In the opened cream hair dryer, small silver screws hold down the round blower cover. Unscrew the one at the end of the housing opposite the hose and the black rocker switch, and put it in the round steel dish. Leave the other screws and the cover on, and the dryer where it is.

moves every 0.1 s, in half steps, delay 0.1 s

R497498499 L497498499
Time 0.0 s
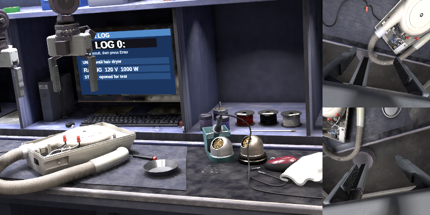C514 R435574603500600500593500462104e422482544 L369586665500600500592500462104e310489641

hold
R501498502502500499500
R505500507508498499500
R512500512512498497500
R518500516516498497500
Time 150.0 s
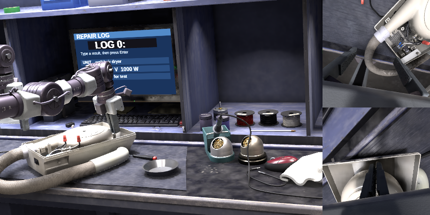C514 R448637699511599512572500430005e405580625 L369613664500600500592500462104e310516641

hold
hold
hold
R494498492
hold
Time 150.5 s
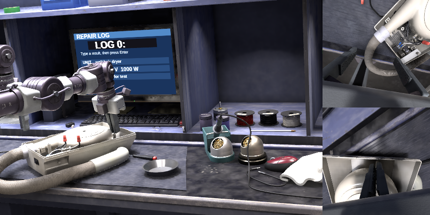C514 R448637699510599512579500438005e406578625 L369613664500600500592500462104e310516641

hold
hold
hold
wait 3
R494496492500500500510
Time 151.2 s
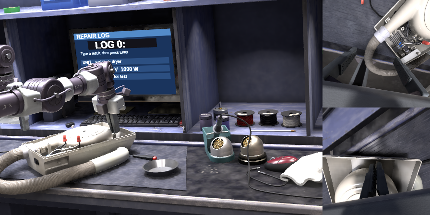C514 R448637699510599513579500438005e406579625 L369613665500600500592500462104e310516640

R494496492500500500505
hold
hold
R493496494500506500500
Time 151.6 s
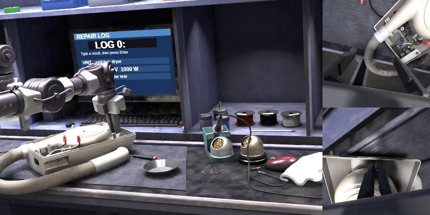C514 R449637699510599513578500438011e406579625 L369613664500600500592500462104e310516640

R494496492501536497500
R498496490503566497500
R499498487505582496500
R499496487506584493500
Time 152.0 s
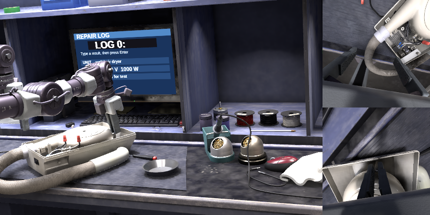C514 R449637698514598510557500418011e405582625 L369613665500600500592500462104e310516641

R496496486506586489500
R496496486506578489500
R496496491505550491500
hold
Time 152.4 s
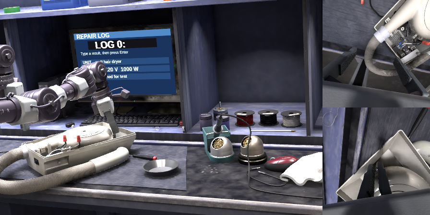C514 R449637697524597504505502400011e401587627 L369613665500600500592500462104e310516640

R495496493499502498500
hold
R495496493500500500489
hold
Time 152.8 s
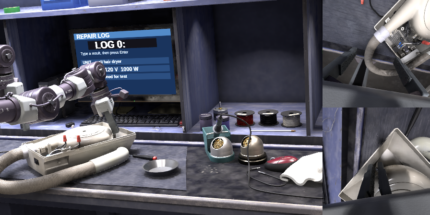C514 R449637697525597503501502400011e400587627 L369613664500600500592500462104e310516640

hold
hold
hold
hold
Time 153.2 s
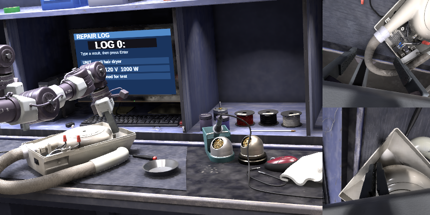C514 R450637697525597503501503400006e400587627 L369613665500600500592500462104e310516640

hold
R494498496499478503500
R493498499495446509500
R491498500493424509500
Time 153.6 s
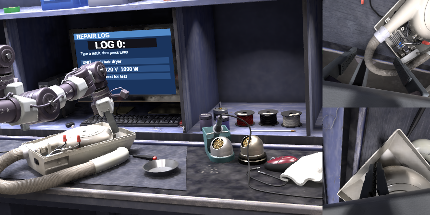C514 R449637697524597504511502401005e401587627 L369613665500600500592500462104e310516640

R491498500493416509500
R491498500496414506500
R491498500497414503500
R490498498498434501500
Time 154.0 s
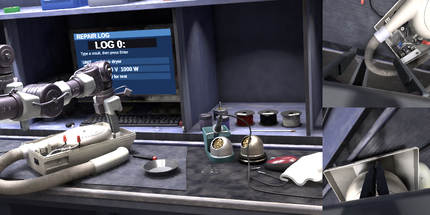C514 R449637698513598511563500422005e405583625 L369613664500600500592500462104e310516640

R493498494498466501500
hold
R495498493
hold
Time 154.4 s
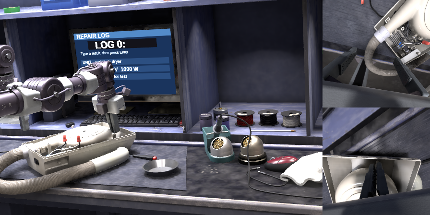C514 R448637699510599513578500438005e406578625 L369613665500600500592500462104e310516640

hold
R495498493500500500510
R495498493500500500505
hold
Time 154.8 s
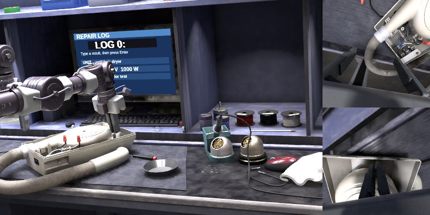C514 R448637699510599512578500438011e406578625 L369613665500600500592500462104e310516640

R492496492
R492496492501508497500
R495496489501536497500
R497498488503566497500
